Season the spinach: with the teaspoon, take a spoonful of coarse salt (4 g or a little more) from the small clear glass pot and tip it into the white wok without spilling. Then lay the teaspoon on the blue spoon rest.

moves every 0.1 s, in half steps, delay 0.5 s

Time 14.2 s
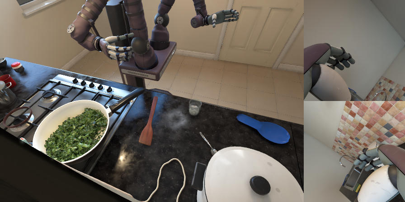C548 R471582410600492503503499400114t515476637i521609641m504609641r487610636l472611618e468535482 L602603499510491401410541487114t515524637i521391641m504391641r487390636l472389618e549547590

hold
Rm500498500
Ri498500500m500476498r500488501l500497502
Ri496500500m501443479r501451491l498472508
Ri495500500m502434452r502429464l501433494
Ri496500500m502455446r504440438l505425460
Rm502482463r503471451l507454439
Rr502494476l504487456
Rm500499495r500499492l502502480
Rt500501500i500499500r500501494l501502494
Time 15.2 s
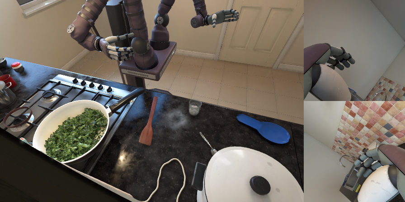C548 R471582410600492503503499400090t515475637i517609641m505553618r489560625l470577626e468535482 L602603499510491401410541487114t515524637i521391641m504391641r487390636l472389618e549547590

R504500496t500511502i500488500r500501495
R512502490496500502500t500513502i500488500
R527504477494498506500t500515502i500488500
R545508460488498508500i500488500
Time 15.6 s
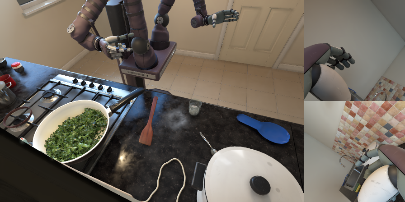C548 R471582410600492503503499400082t515475637i515609641m507535581r491531575l477530566e468535482 L602603499510491401410541487114t515524637i521391641m504391641r487390636l472389618e549547590

R566512440484498515500i500488499
R585518421481498519500i500488494
R601524407481500523500t500504497i500488486e495500476
R613530400481502527500t500508496i500488484e495500468
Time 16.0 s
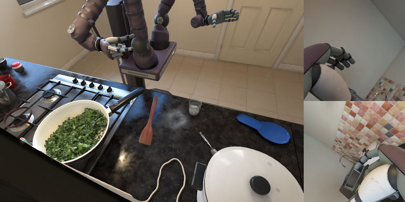C548 R473583408600493503503498400064t515487639i515597641m506535580r491532570l478532563e468536482 L602604499510491401410541487114t515524637i521391641m504391641r487390636l472389618e549547590

R619534396481504531500t500512490i500489489e497502466
R621538396483508533500t500511485i500489495e497502466 L498498502
R621544398487512534500t499510486i500490499e499504466
R619548400491514538500t499512491i500495500e501504464
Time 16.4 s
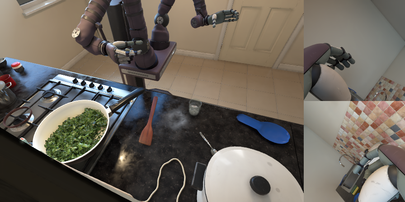C548 R485586397600503505505489401049t515494640i515580634m506535580r491532570l478532563e466536479 L602604499510491401410541487114t515524637i521391641m504391641r487390636l472389618e550547590

R617556402497518540500t500511496i501495500
R615560404501524542500t501511499
R613568408506530546500t500503499i501494497m500500499r500500498l500500499
R611576412512536548500t500500501i500499500m501500500r499500500l500499500
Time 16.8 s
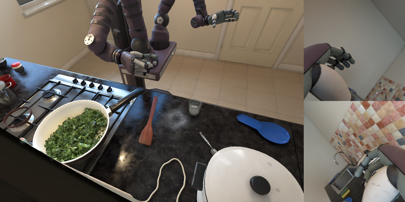C548 R504593380598519502506480402026t515509625i515565622m506535580r491532570l478532563e465536473 L602603499510491401410541487114t515524637i521391641m504391641r487390636l472389618e549547590

R599578421516540548500t500499500r499500500
R586576433519542543500t501503500m500500501r500500501
R572572446521542541500t501507498i501493497m500500498r501500498l500501498
R564574452525546541500t500502500i500497499m499500500r501500500l500501500
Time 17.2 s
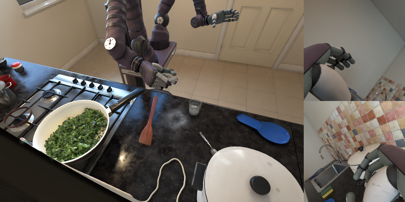C548 R522604364591540492500481402011t515521621i516560622m506535580r491532570l478532563e465537466 L602603499510491401410541487114t515524637i521391641m504391641r487390636l472389618e549547590

R561578456527550541500t500500501i500501501
R557578458531554541500
R551578462531556541500
R543580469533558539500e541584355
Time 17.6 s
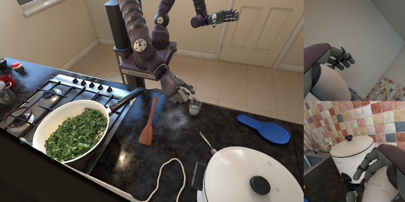C548 R537617351576562479483488402009t516523621i516559622m507535579r491532570l478531562e466539456 L602603499510491401410541487114t515524637i521391641m504391641r487390636l472389618e549547590

R537582475535558537500
R531582479537558535500
R527582481537560535500
R524582485537558533500
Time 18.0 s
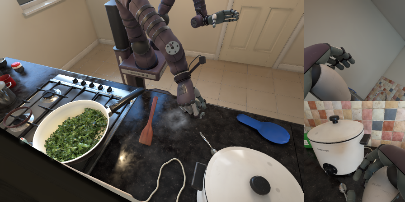C548 R545631344553580474459497409009t516523622i516560623m506535580r492532570l478532563e468546439 L602603499510491401410541487114t515524637i521391641m504391641r487390636l472389618e549547590

R520580489535558531500
R514572494533552527500
R510564496529546523500
R506550498523538519500
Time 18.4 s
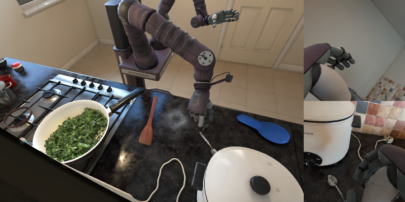C548 R549645340529593478432504426009t516523622i516560623m506535580r492532570l478532563e478561418 L602603498510491401410541487114t515524637i521391641m504391641r487390636l472389618e549547590

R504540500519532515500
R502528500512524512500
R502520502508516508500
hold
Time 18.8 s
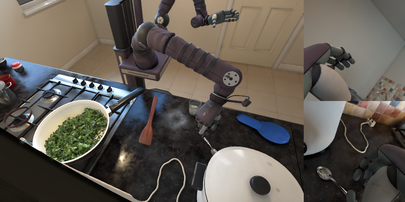C548 R551657338509599491413503450009t516523622i516560623m506535580r492532570l478532563e495580406 L602604498510491401410541487114t515524637i521391641m504391641r487390636l472389618e549547590

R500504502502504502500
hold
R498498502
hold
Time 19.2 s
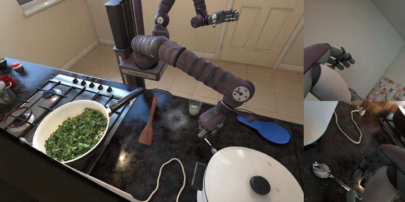C548 R551663338501600499407500464009t516523622i516560623m506535580r492532570l478532563e504591404 L602604498510491401410541487114t515524637i521391641m504391641r487390636l472389618e549547590

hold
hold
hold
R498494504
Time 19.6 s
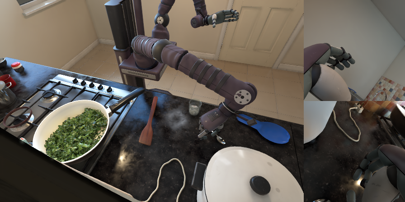C548 R551664338500600500406500466009t516523622i516560623m506535580r492532570l478532563e505592404 L602603498510491401410541487114t515524637i521391641m504391641r487390636l472389618e549547590

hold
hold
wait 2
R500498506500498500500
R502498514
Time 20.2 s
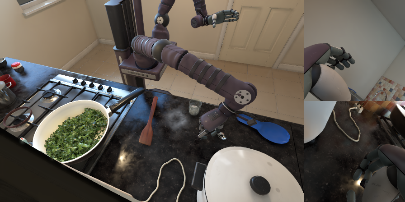C548 R551664338500600500406500466009t516523622i516560623m506535580r492532570l478532563e505592404 L602603498510491401410541487114t515524637i521391641m504391641r487390636l472389618e549547590

R507496526500494500500
R513496540500490500500
R522496557500486500500
R526498571500484500500
R531502579500482500500
R529510577500482500500
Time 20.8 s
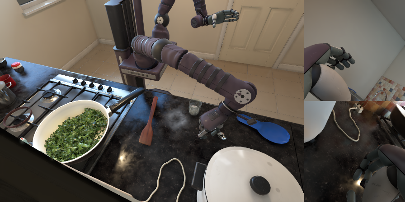C548 R552663339500600500406500465009t516523622i516560623m506535580r492532570l478532563e505591404 L602603498510491401410541487114t515524637i521391641m504391641r487390636l472389618e549547590

R524522561500484500500
R515532542
R507532522
R502526510
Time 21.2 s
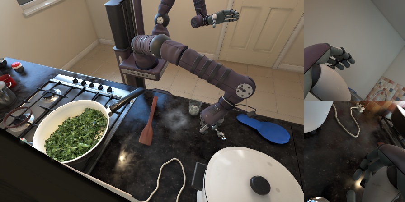C548 R555663348500600500409500458009t516523622i516560623m506535580r492532570l478532563e503585406 L602603498510491401410541487114t515524637i521391641m504391641r487390636l472389618e549547590

hold
R498506502
hold
hold
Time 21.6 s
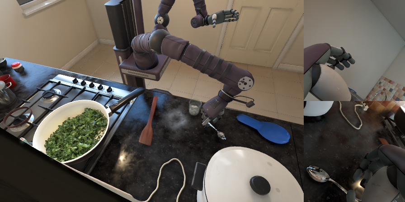C548 R559667357500600499413499451009t516523622i516560623m506535580r492532570l478532563e503584407 L602603499510491401410541487114t515524637i521391641m504391641r487390636l472389618e549547590

hold
hold
R498500502
R498504502
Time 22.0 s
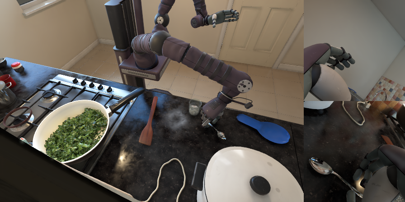C548 R559670358500600500413499451009t516523622i516560623m506535580r492532570l478532563e503585407 L602603498510491401410541487114t515524637i521391641m504391641r487390636l472389618e549547590

R498506502
R498508502
R500508502
R500510502
R500510502
R498498502
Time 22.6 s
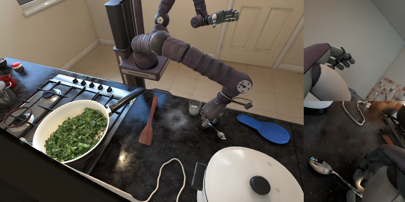C548 R559671358500600500413500451009t516523622i516560623m506535580r492532570l478532563e503585406 L602603499510491401410541487114t515524637i521391641m504391641r487390636l472389618e549547590

hold
Ri499500500
Ri499501500
hold
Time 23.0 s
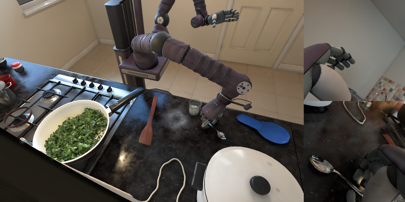C548 R559672358500600500413499451009t516523622i516560623m506535580r492532570l478532563e504586406 L602603499510491401410541487114t515524637i521391641m504391641r487390636l472389618e549547590

hold
Rt501505500i501495500
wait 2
R500500502i500495500
Rt500501500i500495500
R500502502t500501500i500495500
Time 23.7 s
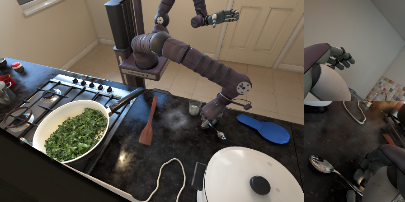C548 R559672358500600500413500451009t516524622i516560623m506535580r492532570l478532563e504585406 L602603498510491401410541487114t515524637i521391641m504391641r487390636l472389618e549547590

Rt500503500i500495500
Rt500503500i500495500
Rt500504500i500495500
Ri501495500
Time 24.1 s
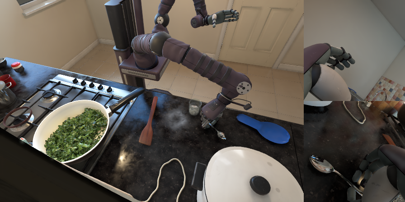C548 R559672358500600500413499451001t517528622i517555623m506535579r492532570l478532563e504585406 L602603499510491401410541487114t515524637i521391641m504391641r487390636l472389618e549547590

R500500502t500500499i500498499
Rt500502498i501497497m500501498r500500498l500500497
Ri501496497m500500496r500500496
Rt501504498i501495498l500500497
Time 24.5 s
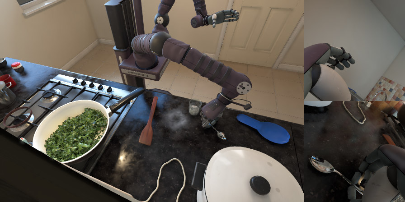C548 R559672358499600499413499451000t517531622i517551623m506534579r492532570l478532563e504585406 L602603499510491401410541487114t515524637i521391641m504391641r487390636l472389618e549547590

Rm500500496r500500496l500500497
Rm500500496r500501496
Rt500504499m500500496l500501497
Rm500500496r499501497l500501497
Rm500500496r499501497
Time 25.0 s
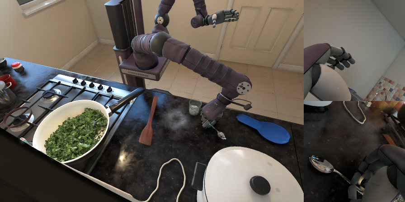C548 R559672358499600500413499451000t517531621i518550622m506535576r492532567l478532560e504586406 L602604498510491401410541487114t515524637i521391641m504391641r487390636l472389618e549547590

Rm500501496r500501497l500501497
hold
R498496502m500502498r500501498l499501498
R498492502
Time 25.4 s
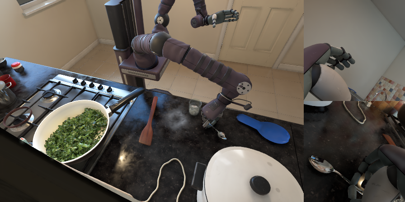C548 R559672358500600500413499451000t517531621i518549622m506535571r492533563l478533557e504586406 L602603499510491401410541487114t515524637i521391641m504391641r487390636l472389618e549547590

R498484502
R496468502t501505499m500501499r500501499l500501499
R494448504
R490426508500498500500t500503499m500500501r500501500l500501500
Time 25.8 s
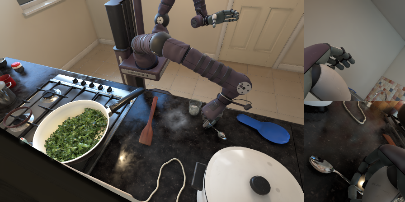C548 R559672358500600500413499451000t517531621i518549622m507536567r491534559l478534553e504586406 L602603499510491401410541487114t515524637i521391641m504391641r487390636l472389618e549547590

R486408514500492504500m500499502r500500502l500500501
R479394521496478512500
R473388529495464522500
R469392533491452530500m500500502r500499501l500499501
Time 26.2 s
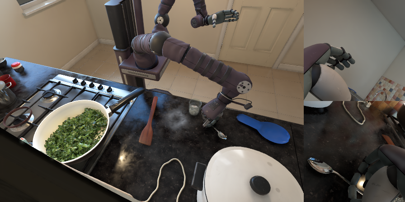C548 R559669358500600500413500451000t517532621i518549623m506538566r491536558l477535552e503584407 L602603498510491401410541487114t515524637i521391641m504391641r487390636l472389618e549547590

R467404535491446536500
R467418537489444542500
R467430537489444544500
R467438537490444546500
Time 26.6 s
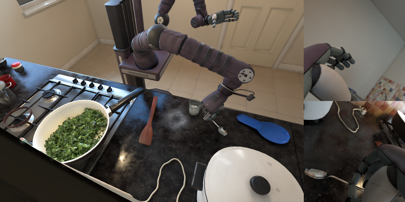C548 R557655360496600499416496445000t517533621i518549623m506537567r491536559l477535553e499574411 L602603498510491401410541487114t515524637i521391641m504391641r487390636l472389618e549547590

R465442539490446548500
R463448541490448552500
R461452543492450554500
R457456543496452556500
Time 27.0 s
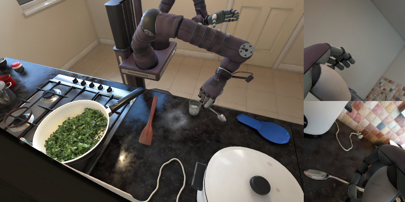C548 R551640364478597490438479424000t517533621i518549623m506537569r491535560l477534554e495563419 L602603499510491401410541487114t515524637i521391641m504391641r487390636l472389618e549547590

R456460546498456556500
R455466544502460554500
R457476541506466550500
R461488535507472544500
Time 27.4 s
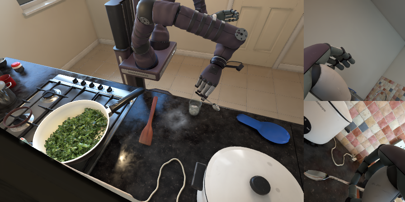C548 R544631370458587475472462412000t517533621i518549623m506537569r491535560l477534554e491556426 L602603499510491401410541487114t515524637i521391641m504391641r487390636l472389618e549547590

R467500531509478536500
R477508523507486524500
R484512515
R490510508502498506500
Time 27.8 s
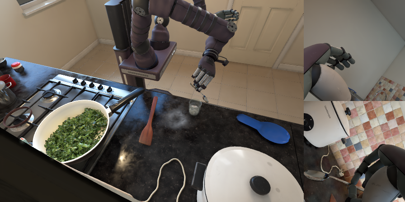C548 R537624376442572462506457410000t517533621i518549623m507537569r491535560l477534554e486550433 L602603499510491401410541487114t515524637i521391641m504391641r487390636l472389618e549547590

hold
R496502502
hold
hold
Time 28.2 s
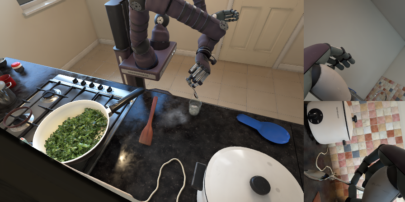C548 R532624380434562457524464410000t517533621i518549623m507537569r491535560l477534554e484548435 L602603499510491401410541487114t515524637i521391641m504391641r487390636l472389618e549547590

hold
hold
R500500500
hold
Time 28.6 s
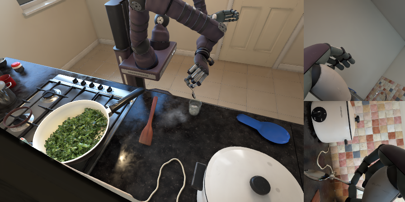C548 R531625381433561457525465410000t517533621i518549623m506537569r491535560l477534554e484548435 L602603499510491401410541487114t515524637i521391641m504391641r487390636l472389618e549547590

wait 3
R496504502
R496510502498498500500
R496524500496496500500
R496536500494496500500
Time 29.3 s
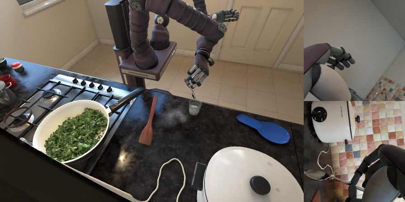C548 R531625380433561457525465410000t517533621i518549623m506537569r491535560l477534554e485549435 L602603499510491401410541487114t515524637i521391641m504391641r487390636l472389618e549547590

R496546502
R496552502t501502500i501495497l500500501e523524469
R498556502
R498556500
R500550500
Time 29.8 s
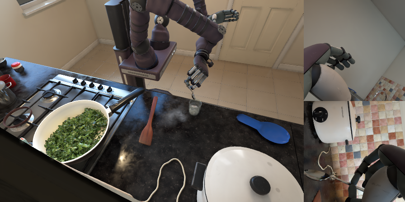C548 R531628380434560456527464411000t517533621i518549623m507537569r491535560l477534554e486549434 L602603499510491401410541487114t515524637i521391641m504391641r487390636l472389618e549547590

R500546502
R500538502
R500530502
R500522502
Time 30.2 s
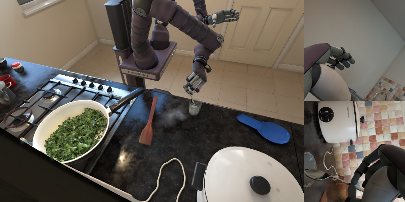C548 R531637380434560454527462411000t518532621i518549623m506537569r491535560l477534555e490553429 L602603499510491401410541487114t515524637i521391641m504391641r487390636l472389618e549547590

R498514502
hold
R498502500
hold
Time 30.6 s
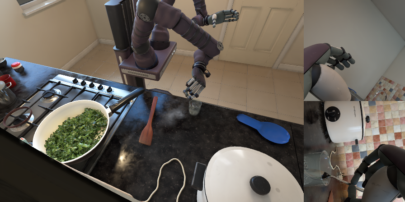C548 R531644380434560454527462411000t518532621i518549623m506537569r491535560l477534555e493557426 L602604499510491401410541487114t515524637i521391641m504391641r487390636l472389618e549547590

hold
hold
Ri500496498
Rt500499503i499503504m500499504
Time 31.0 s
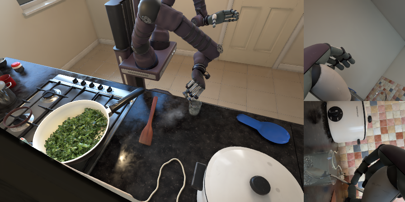C548 R531646380434560454527462411000t518532621i518549623m506537569r491535560l477534555e494558425 L602603499510491401410541487114t515524637i521391641m504391641r487390636l472389618e549547590

Rt501484515i498518514m499500528r500499502
Rt499462519i502545518m498528559r500498505l500499502
Rt500449512i504547513m499564564r500499507l500498505
Rt500463503i505532505m499562541r500499507l501498507
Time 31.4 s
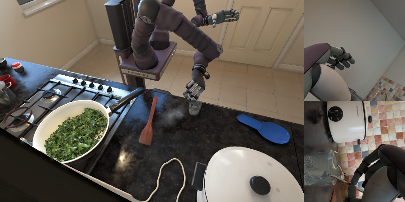C548 R531646380434560454527462411000t518532621i518549623m507537569r491535560l477534555e494558425 L602603499510491401410541487114t515524637i521391641m504391641r487390636l472389618e549547590

Rt498481497i505518499m502538512r500499505
Rt498493497i504511498m501521500l500499503
hold
hold
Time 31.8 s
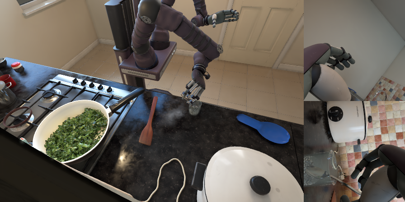C548 R531646380434560455527462411064t517496641i518589642m505561629r491533565l477533557e494558425 L602603499510491401410541487114t515524637i521391641m504391641r487390636l472389618e549547590

hold
hold
hold
hold
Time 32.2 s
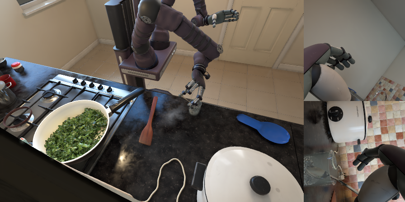C548 R531646380434560455527462411114t516477638i524609640m506608640r491532570l478531562e494558425 L602603499510491401410541487114t515524637i521391641m504391641r487390636l472389618e549547590

hold
hold
hold
hold
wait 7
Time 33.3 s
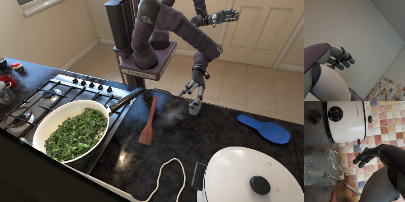C548 R531646380434560454527462411114t516475637i524610640m506610640r491532570l477531562e494558425 L602603499510491401410541487114t515524637i521391641m504391641r487390636l472389618e549547590

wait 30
R502492506t499511502i500491500m500492500
R508482510500500498500t499518502i500487500m500487500
R513466520498502488500t500517502i500487500m500487500
R515454528497508474500t500511501i500487501m500488501
R507452532492518450500t500506500i500487500m500488500
R499456530490528430500t500504500i500487500m500488500
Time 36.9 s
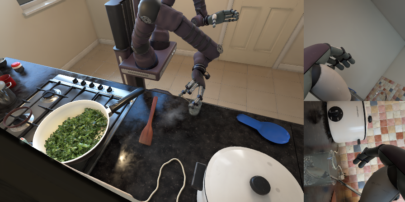C548 R531646380434560455527462411114t516476637i524609640m506610640r491532570l477531562e494558425 L602603499510491401410541487114t515524637i521391641m504391641r487390636l472389618e549547590

R491466524483538417500t500507500i500488500m500488500
R485474521481544413500t500513500i500488500m500488500
R483482517475550413500i500488500m500488500
R482486515473552415500t500508500i500488500m501488500
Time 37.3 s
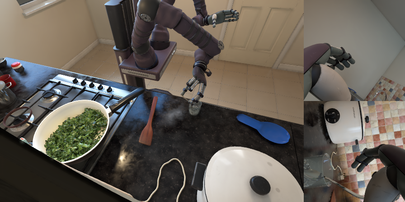C548 R533641383438564455522460411082t515495640i524592641m506593641r491532570l477531562e491554428 L602603499510491401410541487114t515524637i521391641m504391641r487390636l472389618e549547590

R482492515469554417500t500505500i500488500m501488500
R480494515465554417500t500505500i500495500m500489500
R480498515463554419500t500506500i500495500m500495500
R482498513461554419500t500507500m500497500
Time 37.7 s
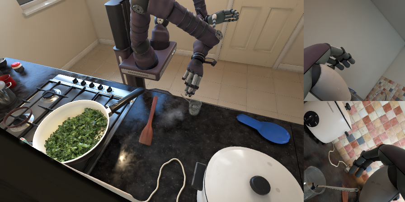C548 R533637387463583459484451415055t515506640i524575641m506577641r491532570l477531562e484549434 L602603499510491401410541487114t515524637i521391641m504391641r487390636l472389618e549547590

R484502513459554421500t500500499i500499500
R484504513459556421500t500503499i499497499m500496499r500500499l500501499e502506490
R484506513459554421500t500504500i500499500m500499500r500500501l500501500
R484508511457554421500t500504501
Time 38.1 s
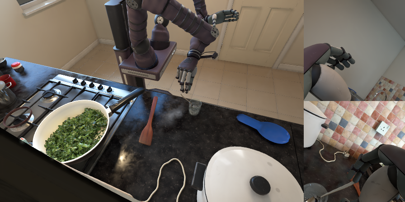C548 R532636389490587451439456434034t515514640i524563641m506562641r491532570l477531562e481546437 L602603499510491401410541487114t515524637i521391641m504391641r487390636l472389618e549547590

R486508510457554419500t500504500r500500501l500500501
R488510508457552419500i500499500m500499500r500500499
R490512506457552419500t500502500i499500500m500501500r500500499
R490514504457552419500i500501500
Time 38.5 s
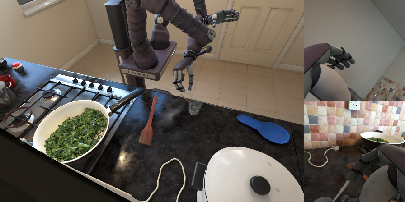C548 R531636390509574433409479465027t515518639i523560640m507559640r491532569l477532562e480547437 L602604499510491401410541487114t515524637i521391641m504391641r487390636l472389618e549547590

R490516500459550421500i500501500m500501500
R490520494463546425500r500500501
R487524482472534443500
R485528472483522461500
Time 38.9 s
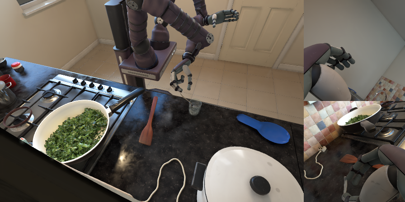C548 R530636390515550415402517493022t515523639i524560641m507559640r491532570l478532563e482548435 L602603499510491401410541487114t515524637i521391641m504391641r487390636l472389618e549547590

R487524468491512480500
R491518474
R495510484e500510486
hold
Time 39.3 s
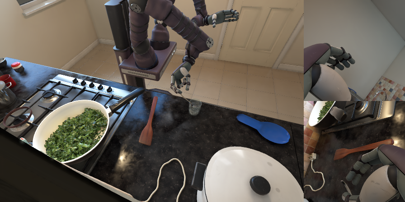C548 R528638389506526404418557510022t515523640i524561641m507561641r491532570l478532563e485550432 L602604499510491401410541487114t515524637i521391641m504391641r487390636l472389618e549547590

hold
hold
hold
hold
